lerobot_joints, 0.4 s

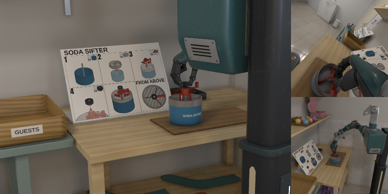R joints 100 77 -117 118 108 -43 -41, 425 -206 153, 0 0 -100, 36 93 0, 20, tips 15 30 124, 24 66 125, 6 65 125, -10 43 56, -22 41 51. Torso joints 730. Base. Camera -696 827 466, 77 -59 -23, -61 -79 -3
{"j1.pos": 100.4, "j2.pos": 76.7, "j3.pos": -116.7, "j4.pos": 117.5, "j5.pos": 108.2, "j6.pos": -43.1, "j7.pos": -40.6, "grip.pos": 21, "thumb_x.pos": 15.2, "thumb_y.pos": 30.0, "thumb_z.pos": 123.9, "index_x.pos": 23.6, "index_y.pos": 65.9, "index_z.pos": 124.8, "middle_x.pos": 5.6, "middle_y.pos": 64.9, "middle_z.pos": 124.9, "ring_x.pos": -10.5, "ring_y.pos": 42.9, "ring_z.pos": 55.9, "little_x.pos": -21.9, "little_y.pos": 41.4, "little_z.pos": 51.2, "t1.pos": 729.5, "forward.pos": 0.0, "left.pos": 0.0, "turn_left.pos": 0.0}

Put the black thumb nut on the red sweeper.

{"j1.pos": 99.8, "j2.pos": 80.6, "j3.pos": -117.8, "j4.pos": 129.5, "j5.pos": 65.9, "j6.pos": -39.9, "j7.pos": 22.3, "grip.pos": 5, "thumb_x.pos": 16.1, "thumb_y.pos": 44.9, "thumb_z.pos": 119.8, "index_x.pos": 22.4, "index_y.pos": 58.8, "index_z.pos": 122.7, "middle_x.pos": 5.5, "middle_y.pos": 56.8, "middle_z.pos": 122.4, "ring_x.pos": -10.7, "ring_y.pos": 43.1, "ring_z.pos": 55.8, "little_x.pos": -21.2, "little_y.pos": 40.6, "little_z.pos": 51.4, "t1.pos": 729.3, "forward.pos": 0.1, "left.pos": 0.0, "turn_left.pos": 0.0}
